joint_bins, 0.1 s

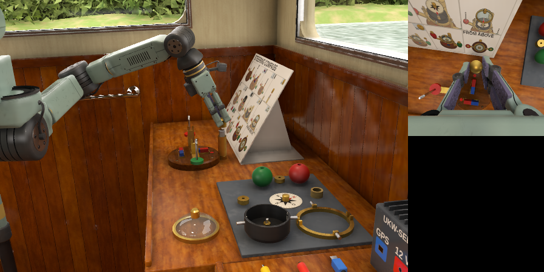R joints -73 98 69 110 91 86 -38, 749 136 952, 43 0 -90, -1 -100 0, 25. Torso joints 578. Base. Camera 437 -937 1266, 22 92 -32, 97 -25 -4

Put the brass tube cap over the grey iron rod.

128 128 128 128 128 128 128 34 128 128 128 128
